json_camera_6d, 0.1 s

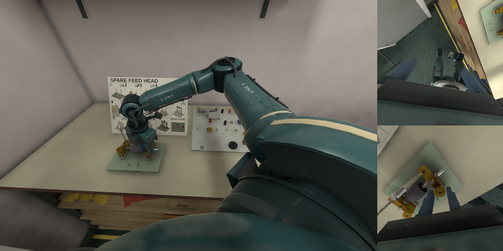R -173 102 519, 0 77 64, 88 31 -37, 31. L -316 128 108, 0 77 64, 74 -43 51, 110. Base. Head -42 40. Camera 1331, 0 -77 -64
{"right": {"position": [-0.173, 0.102, 0.519], "rotation": [0.484, -0.554, 0.677, 0.875, 0.311, -0.371], "gripper": 0.031}, "left": {"position": [-0.316, 0.128, 0.108], "rotation": [-0.672, -0.476, 0.567, 0.740, -0.433, 0.514], "gripper": 0.110}, "base": [0.000, 0.000, 0.000], "head": [-0.735, 0.697]}

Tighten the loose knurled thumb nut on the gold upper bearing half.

{"right": {"position": [-0.171, 0.103, 0.519], "rotation": [0.034, -0.634, 0.772, 0.999, 0.022, -0.026], "gripper": 0.040}, "left": {"position": [-0.316, 0.127, 0.108], "rotation": [-0.672, -0.476, 0.567, 0.741, -0.433, 0.514], "gripper": 0.110}, "base": [0.000, 0.000, 0.000], "head": [-0.732, 0.698]}
